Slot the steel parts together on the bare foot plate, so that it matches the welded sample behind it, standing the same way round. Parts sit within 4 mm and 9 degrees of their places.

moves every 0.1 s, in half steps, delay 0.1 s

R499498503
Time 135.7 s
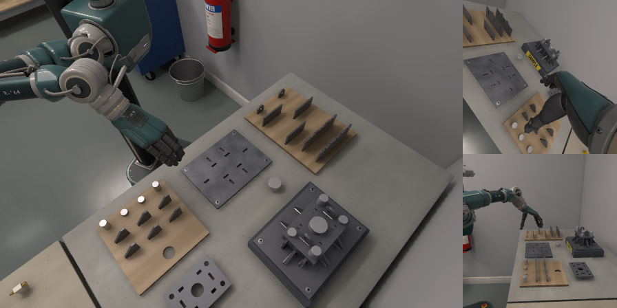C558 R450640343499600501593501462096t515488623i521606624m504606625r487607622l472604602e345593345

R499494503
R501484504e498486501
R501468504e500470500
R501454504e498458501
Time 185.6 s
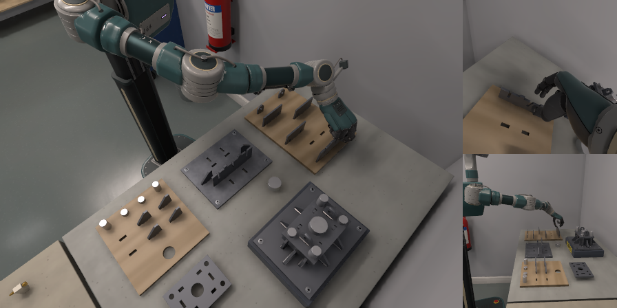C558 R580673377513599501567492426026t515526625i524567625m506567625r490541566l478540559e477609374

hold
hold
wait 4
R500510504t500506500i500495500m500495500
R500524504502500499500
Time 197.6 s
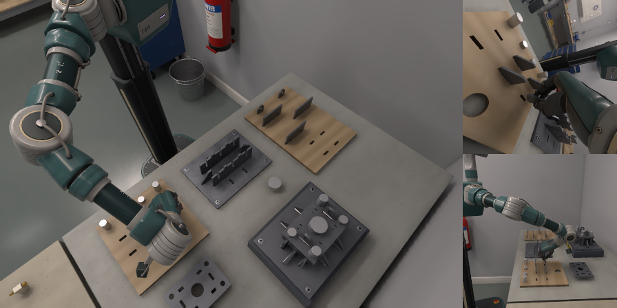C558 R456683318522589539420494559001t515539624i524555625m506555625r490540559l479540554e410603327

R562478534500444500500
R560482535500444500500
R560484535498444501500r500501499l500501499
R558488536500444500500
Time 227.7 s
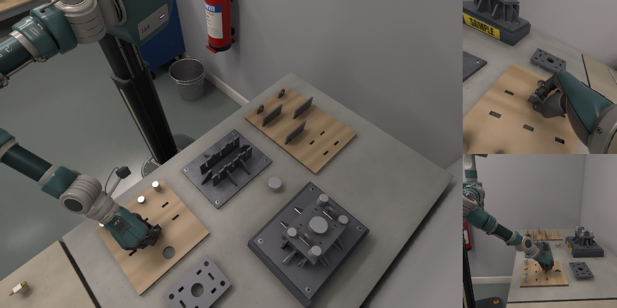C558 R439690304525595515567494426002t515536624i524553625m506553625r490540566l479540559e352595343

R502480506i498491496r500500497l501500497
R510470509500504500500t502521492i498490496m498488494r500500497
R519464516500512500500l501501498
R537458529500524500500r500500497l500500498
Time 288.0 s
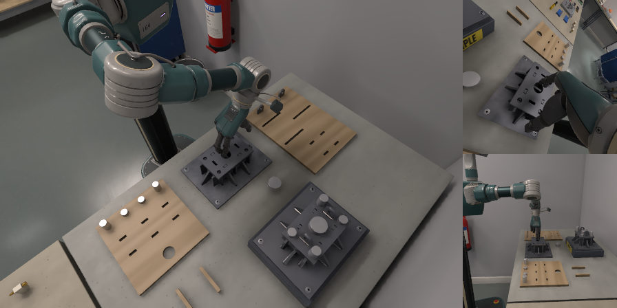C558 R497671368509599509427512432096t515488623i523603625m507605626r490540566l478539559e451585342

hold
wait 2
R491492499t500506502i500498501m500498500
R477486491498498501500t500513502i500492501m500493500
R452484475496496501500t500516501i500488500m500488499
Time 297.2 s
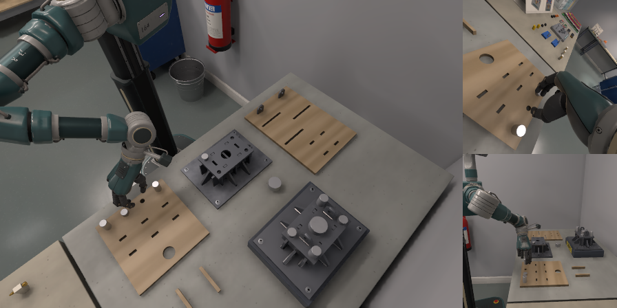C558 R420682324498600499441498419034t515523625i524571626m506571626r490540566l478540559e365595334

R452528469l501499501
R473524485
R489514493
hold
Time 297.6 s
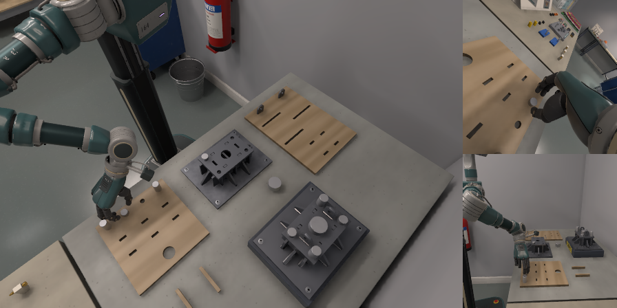C558 R413687320499600497442497419034t515523625i524571626m506571626r490540566l479539560e360596337

hold
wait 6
R503498503
hold
hold
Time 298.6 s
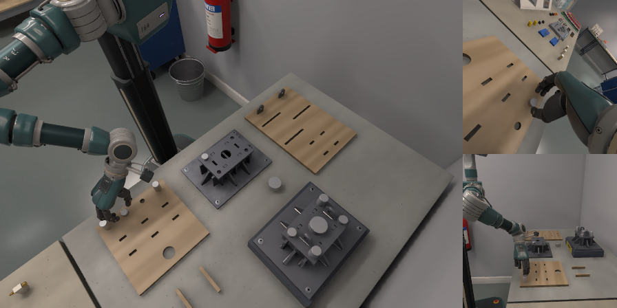C558 R414687320499600497441497419034t515523625i524571626m506571626r490540566l479539560e360596337

hold
R499508503t500503500i500497500m501496500
R501518502501500497500t500506500i500494500m501494500
R501524502m500494500
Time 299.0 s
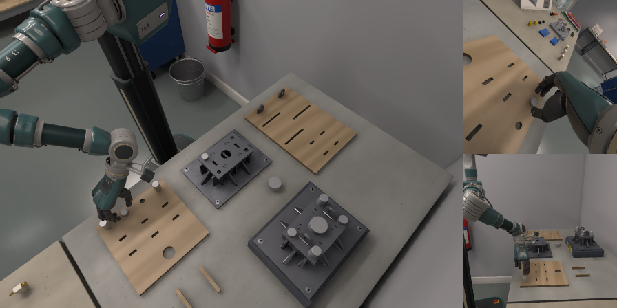C558 R414689320499600497441498419028t515525625i524568626m507568626r490540566l479539560e361596337

R501522502t500505500i500494500m500494500
R500514504t500505500i500494500m500494500
Rt500504500i500494500m500494500
Rt500499500i500494500m500499499
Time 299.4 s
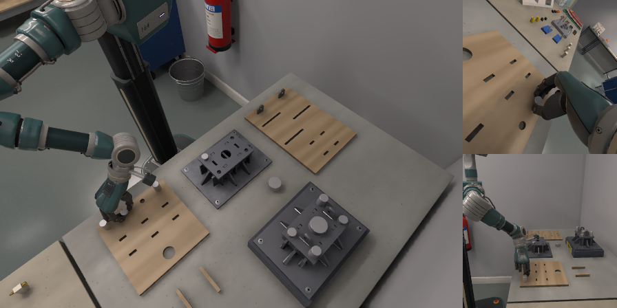C558 R414692320500600498441498419017t515530625i524561626m507562627r490540566l479539560e363596336

R499502503i500494500
R499500503t500506498i499498499m500496498
R499498503t501512497i499498498m500494498r500500498l500501498
R501490502t501514497i499497498m499493498r500500497l501500497
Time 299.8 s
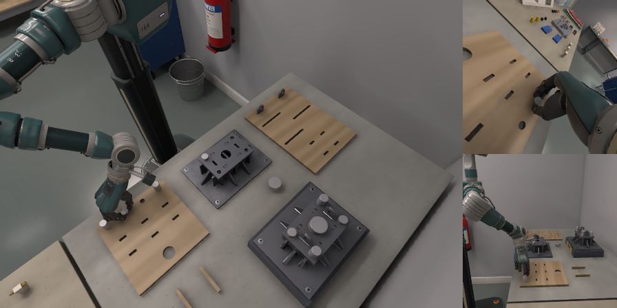C558 R414692320500600498441498419015t515530624i524559626m507561625r490540565l479539559e363596336

R501480504t501511498m499495499r500500497l501500497
R509468507m500494498r500500497l501500497
R523460515r500500497
R552452530m500493497r500500497l500500498
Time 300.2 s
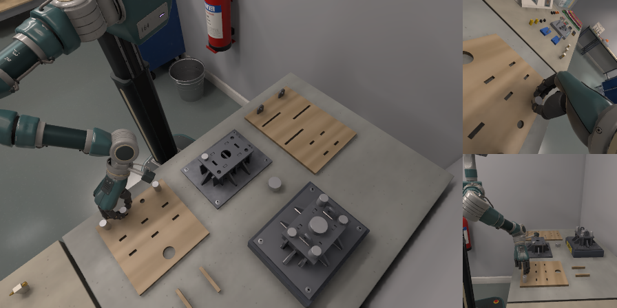C558 R416687321500600498441498419015t515531625i524559625m507562626r490540561l479539555e361595337

R581450544t500510497r500500497l500500498
R604454555t500511497i499495499l500500498
R614460559t500512496i499495498m500492497r500501498l500501498e616508462
R617464560e627512469
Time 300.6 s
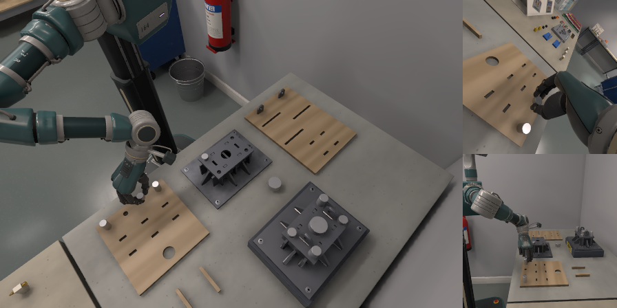C558 R434677330500600497441497419014t515531625i524559625m506562626r490540558l479540553e380595329

R614468564i499495498r499501498l500501499e631508478
R615470561l500501499e634498488
R616474563r500501499e641490500
R618478564e650466512
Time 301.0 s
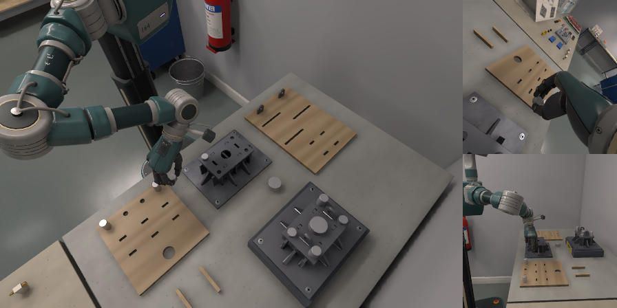C558 R458672341499600497441497419014t515531624i524559625m507561626r490541557l478541551e408596326

R618478562
R616482563r499502499
R613488562503500501500
R614490559
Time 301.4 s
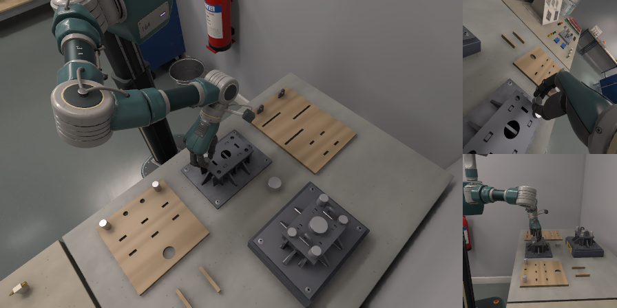C558 R482668353499600497441497419014t515531624i524559625m507561626r490543556l478541551e435593332

R614494559
R600506554
R581514544
R551518528
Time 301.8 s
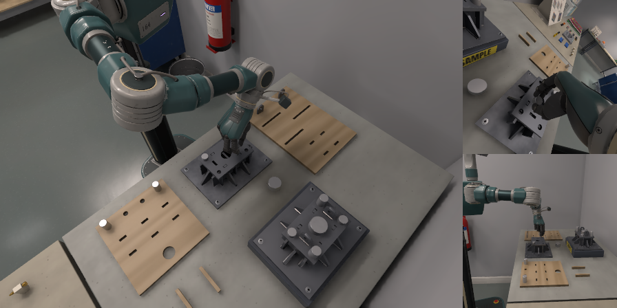C558 R503669363498600497441497419014t515531624i524559625m507561626r490543556l478541551e454595343

R525518516499500498500
R507512508
R501504504
hold
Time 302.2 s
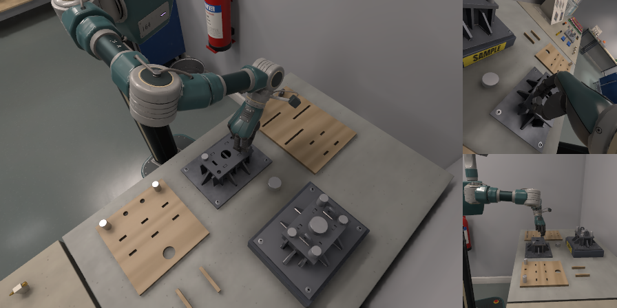C558 R506672365499600497441497419014t515531624i524559625m507561626r490543556l478541551e457597346

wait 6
R498498501
hold
hold
hold
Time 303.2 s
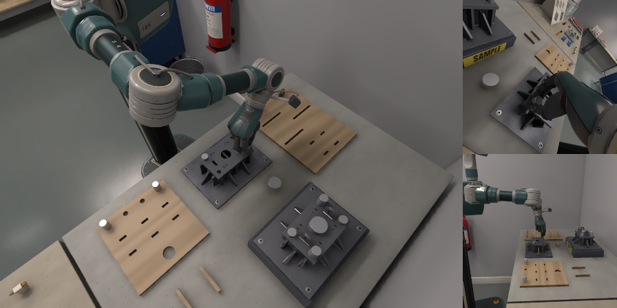C558 R506672364499600497441497419014t515531624i524559625m507561626r490543556l478541551e457597346

hold
R501502504501500504500
R503504503503500507500e512490510
R503504503504500509500e516486513
R503502503e512486510
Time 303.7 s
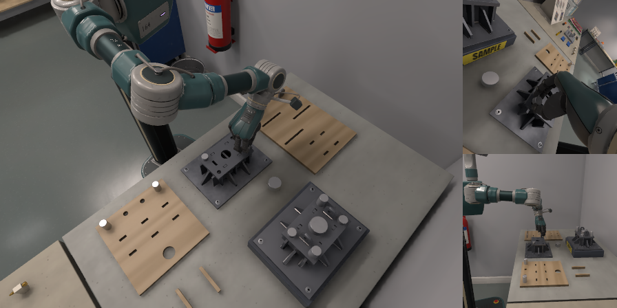C558 R507672364495600498441496419014t515531624i524559625m507561626r490543556l478541551e459595347

R500504504501498504500e507490506
R497504503e509490507
R496502501e506486504
R496504501e506488504
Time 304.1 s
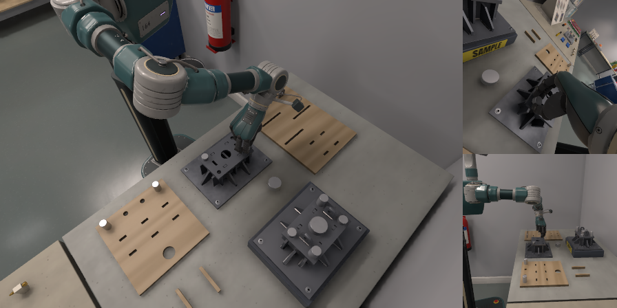C558 R506673365493600499442495419014t515531624i524559625m507561626r490543556l478541551e460593349

R499504503
R501504502
R499510503
R499508503
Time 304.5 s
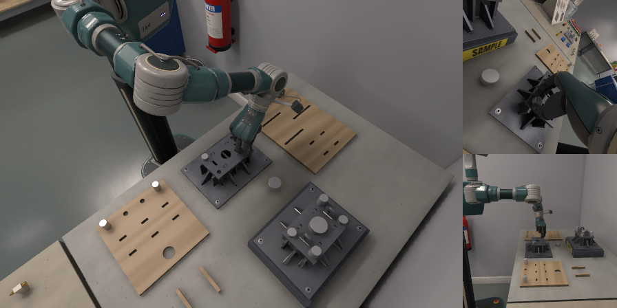C558 R506675364493600499442495419014t515531624i524559625m507561626r490543556l478541551e461593349

R499506503
hold
R499502503
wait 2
R499500503t500507499i499498500m500496499
Rt500499500i500499500m500499500
R499498503i500501500m500501500
R499496503t500499500i500502500m500502500
R497486503t500499500i500503500m500502500
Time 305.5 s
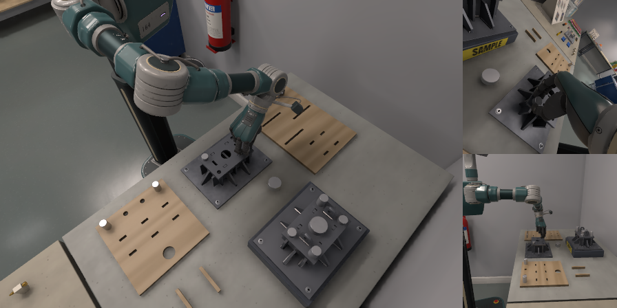C558 R506675364493600499442495419018t515529625i524560625m507563626r490543556l478541551e461593349

R490474502t500498500i500503500m500503500
R464464490499500498500t500492500i500509500m500509500r500498504l500499502e478450483
R431462477t500491500i500512500m500510499r500499503l500498505
R399470464499500498500t500494500r500498506
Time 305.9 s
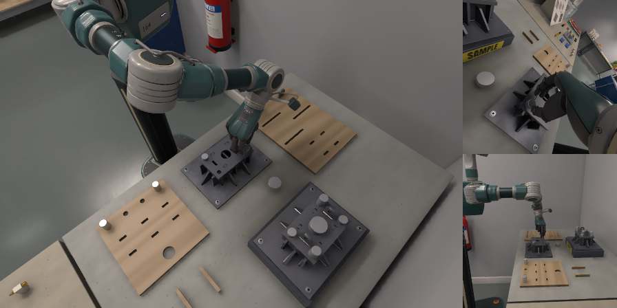C558 R500669362494600499442496419033t515522625i524569625m507571626r490542559l478540554e456585345

R377486457499500498500r500500504
R369498453497502497500r500500504l501500502
R368504456r500500502
R369512458497500499500r500500502l501500502
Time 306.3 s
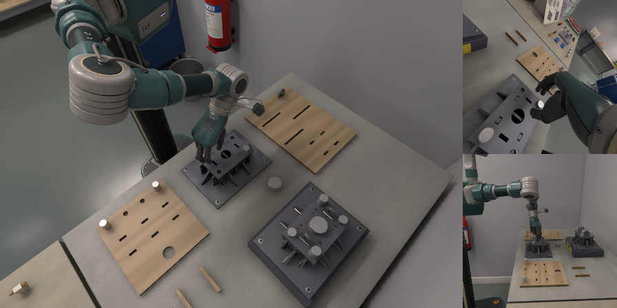C558 R474668353497600498441496419040t515520625i524574625m507574625r490541563l478539557e434582333

R368518456497500499500r500500502
R370526455l500500502
R375532458499502498500r500499501
R391540466e362548490
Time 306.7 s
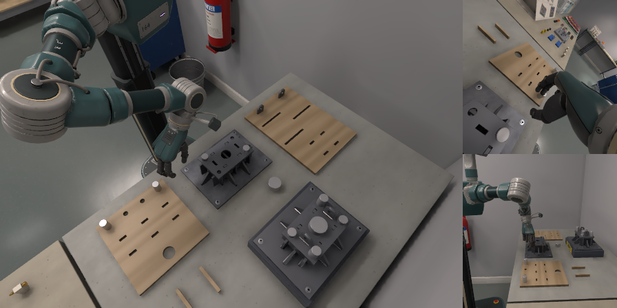C558 R448673344498600498441497419040t515520625i524574625m507574625r490541565l478539559e407585326

R413544473497502499500
R444540483
R473530491
R491516499
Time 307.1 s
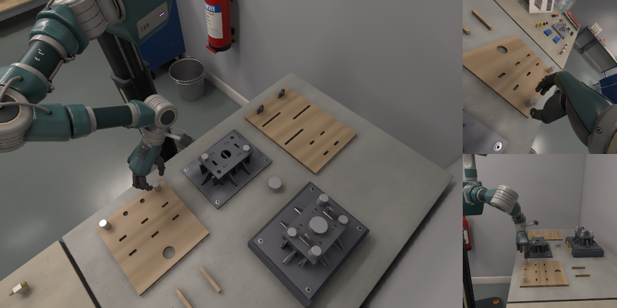C558 R435681340499600497441497419040t515520625i524574625m507574625r490540566l478539560e392591326

Re475520503
Re475518503
Re477518502
Re477518502
Re477518502
Re477518502
Re477518502
Re477518502
Re477518502
Re477518502
Re477518502
Re477518502
R500500504
hold
R501500504
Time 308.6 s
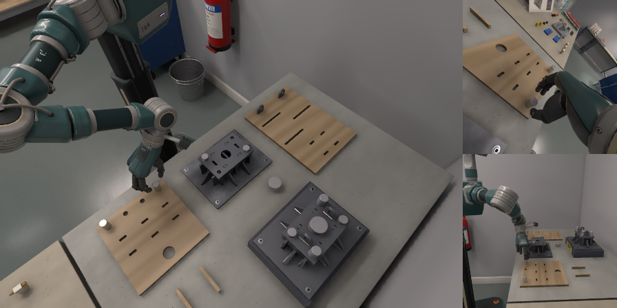C558 R435682340499600497441497420040t515520625i524574625m507574625r490540566l478539560e392592326

Re479518501
Re477518502
Re477518502
Re477518502
Re477518502
R499506503t500506500i500495500m499495500
R498520501e493516503
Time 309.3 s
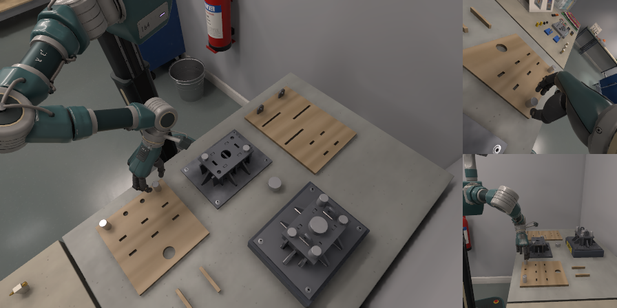C558 R435682340499600497441497420037t515521625i524573625m507573625r490540566l478539560e393592326

R497530499t500506500i500495500m500495500e494524500
R496532500t500505500i500495500m500495500e494528502
R499524503t500505500i500495500m500495500e496518500
R500512504500500500500t500505500i500495500m500495500e494512500
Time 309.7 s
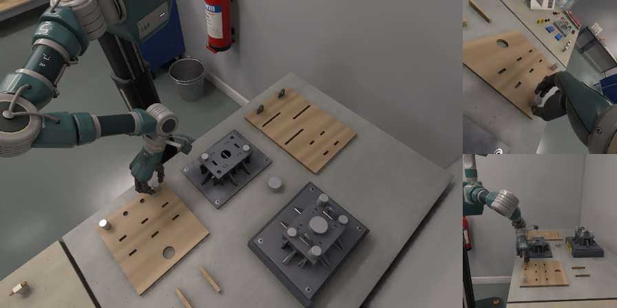C558 R435688340498600497441497420023t515528625i524566625m506566625r490540566l478539560e393597326

R501504502t500500499i500495500m500495500e492508501
R499500503i500495500m500495500
Ri500494500m500495500
Ri499499500m500499500
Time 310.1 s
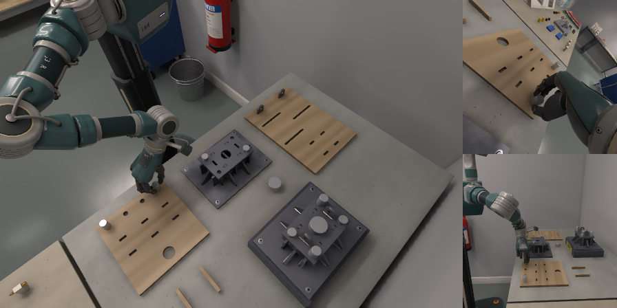C558 R435689340498600497441497420018t515528624i524560626m506560626r490540566l478539560e392598327

Rt500507499i499498499m500498499l501500499
Rt501514497i499496498m500496498r500500497l501500497
R499492503t501517496i499493498m500494497
R499484503t501515496r500500497l501500497
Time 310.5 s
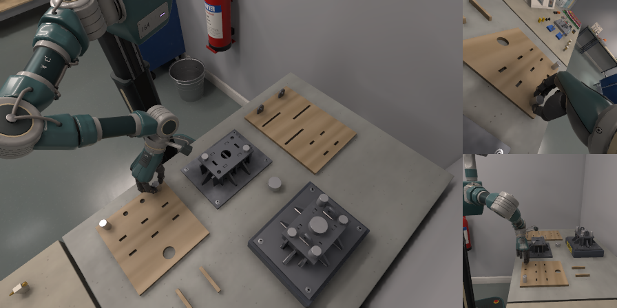C558 R435688340498600497441497419015t515530624i524560625m506560625r490540563l479539557e392598327

R505472507t501515496i498491497m499492496r500500497l501501498
R516462513l501500498
R536450527r500500497l500500498
R563440542e568476493
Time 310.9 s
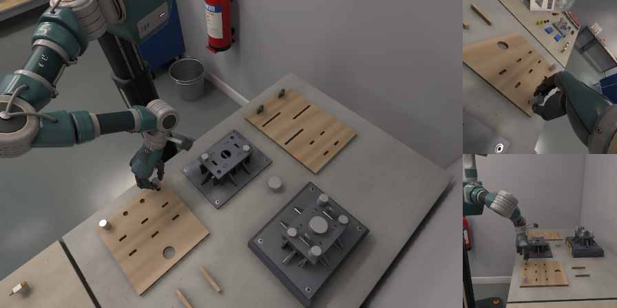C558 R438681342499600497441497420014t515531624i524560625m506560625r490540560l479539554e394596326

R586434557m500493497r500501497l500500498e601472496
R598432566
R602436571502500499500
R602440571r500501498l500501499e631440529
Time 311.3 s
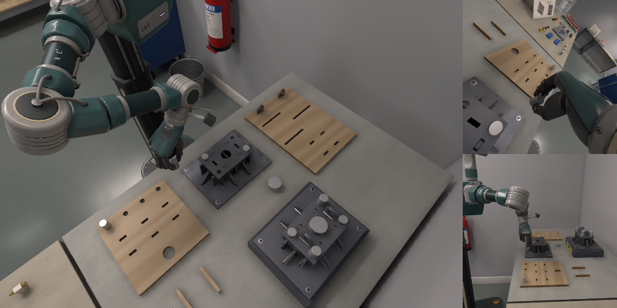C558 R454670352498600497441496419014t515530624i524559625m506560625r490541558l479540553e410592326

R604448572e639416546
R607452573e634418560
R609468574r499502499l500501499e619448566
R609482572e607476568
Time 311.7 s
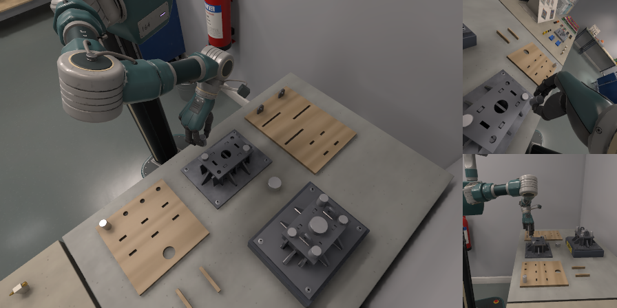C558 R478659367499600497441497420014t515530624i524559625m506560625r490542556l478541551e444577338

R596508562e592508563
R572536548
R542550531
R516544515
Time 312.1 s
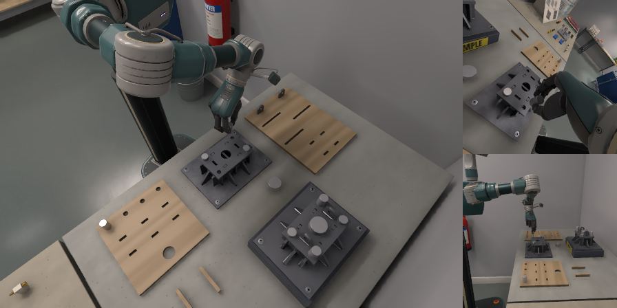C558 R494665377498600497441497420014t515530624i524559625m506560625r489543556l478541551e459581349

R504526505
hold
hold
hold
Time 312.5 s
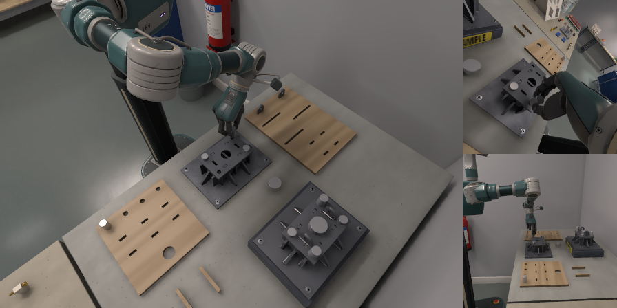C558 R495668377499600497441497420014t515530624i524559625m506560625r489543556l478541551e461583349

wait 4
R499500503
R501504502499500498500
R501508502
R498506501
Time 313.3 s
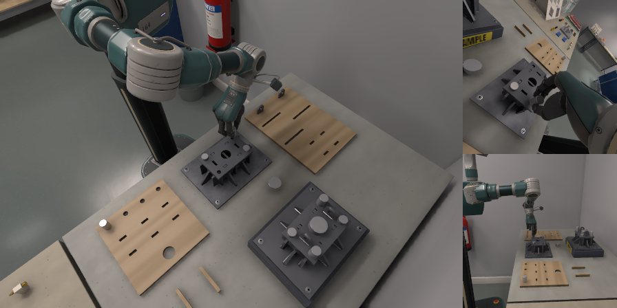C558 R495669377500600497441497420014t515530624i524559625m506560625r489543556l478541551e461584349

R496504501
R496504501
R497506503
R499506503
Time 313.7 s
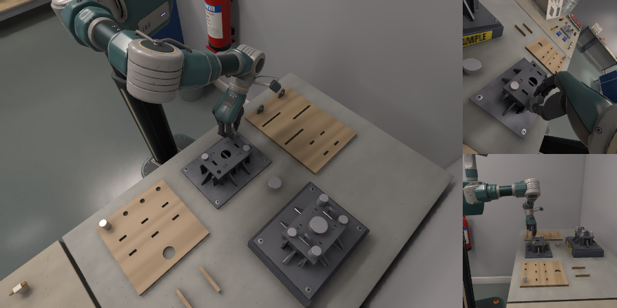C558 R495670377500600497441497420014t515530624i524559625m506560625r489543556l478541551e460584349

R501506504m500494498
R501508504
hold
R499502503
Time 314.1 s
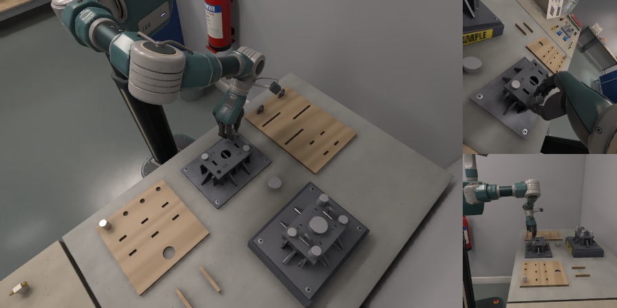C558 R495672377500600497441497420014t515531624i524560625m506560625r489543556l478541551e461585349

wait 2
Rt501508498i499496499m500497499
R499498503t499500500i500499500m500500501
Rt500499500i500501500m500501500
R499494503t500499500i500502500m500502500
R499486503t500498500i500502500m500502500
R496474500t500498500i500503500m500503500
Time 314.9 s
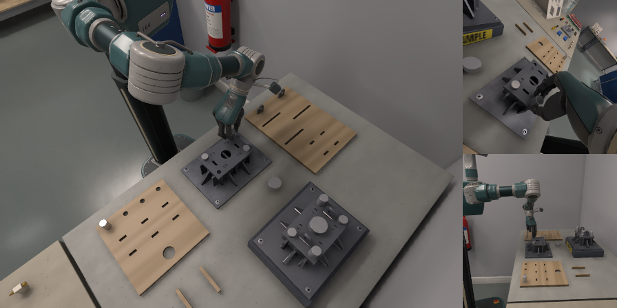C558 R495671377500600497441497420019t514528624i524562626m506562626r489543556l478541551e461585349

R475464484t500492500i500509500m500509500r500498504l500499503
R450458463t501491500i500511500m500511500r500499503
R420468441t501492500r500498507l501498506
R400482427498500501500t500498500r500500504
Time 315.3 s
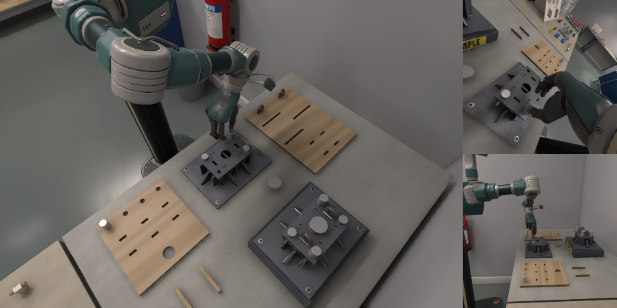C558 R486664370500600497441498419039t515519625i524573626m506573626r490541560l478540555e451579342

R389496420r500500504l500500503e384482437
R390500418r500500502l501500502e377486446
R390504420t500501500r500500502
R390508420
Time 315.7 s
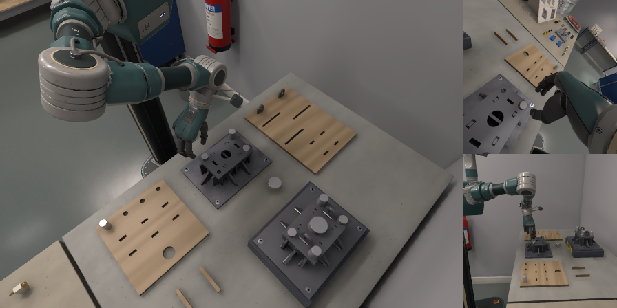C558 R463663353500600497441498419040t515519625i524574626m506574626r490541564l479539558e425576330

R389512420r500499501l500500501
R389514420e318554483
R389516422r500499501e306578503
R386520419e307580526
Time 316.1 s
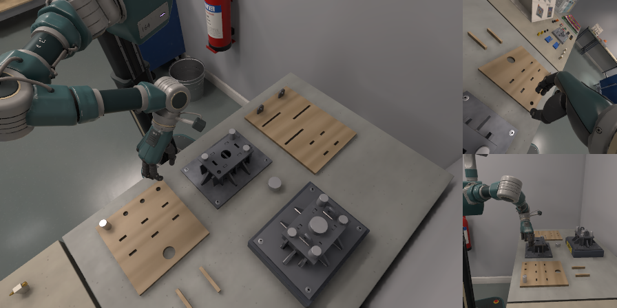C558 R441667338500600498441499419039t515520625i524574626m506574626r490540565l478539559e390586327

R388522419e323556552
R389524422
R394528423496500501500e367526567
R396532424e396510565
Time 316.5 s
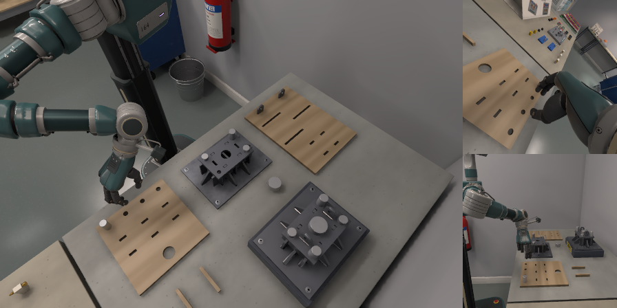C558 R419672322500600498441498419039t515520625i524574626m506574626r490540566l478539559e358595339

R408536432
R426538445498500501500
R454534464
R475528479
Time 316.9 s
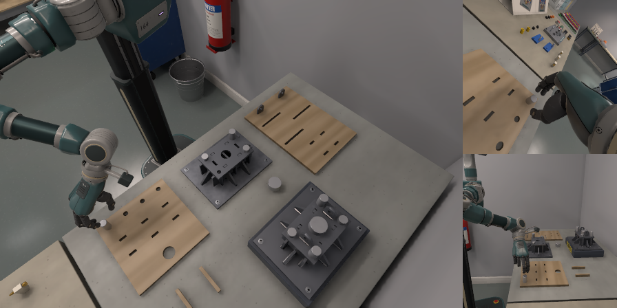C558 R404679311500600498441498419039t515520625i524574626m506574626r490540566l478539559e346595347

hold
hold
hold
R501500502
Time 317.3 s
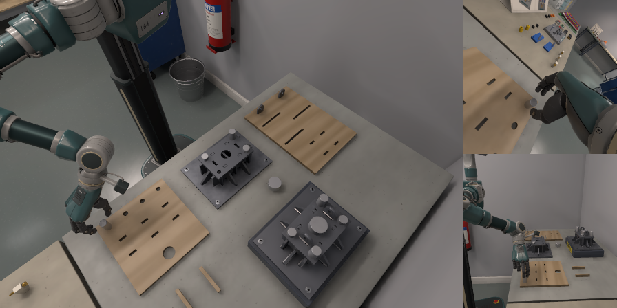C558 R403681310499600497441497419039t515520625i524574626m506574626r490540566l478539559e346595347

hold
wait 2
R501506502t500503500i500496500m500496500
R501514502t500506500i500493500m500494500
R501526502503500501500m500494500
